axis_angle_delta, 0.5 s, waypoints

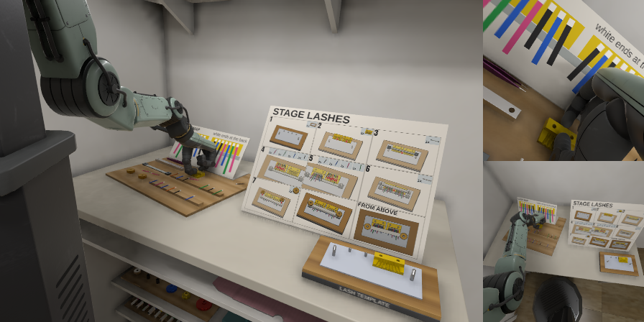R 619 -202 13, 2 -2 -100, 69 -72 3, 2, tips 22 39 128, 24 69 130, 8 52 81, -14 49 72. Base. Camera -353 -259 384, 94 -8 -32, -8 -100 3

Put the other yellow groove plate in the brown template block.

position: -0.1 0.0 1.4; gripper: 0.0; thumb: 0.0 0.7 -0.3; index: 0.2 -0.8 -0.4; middle: 0.0 0.1 -0.4; ring: 0.0 0.2 -0.4
base: 0.0 0.0 0.0
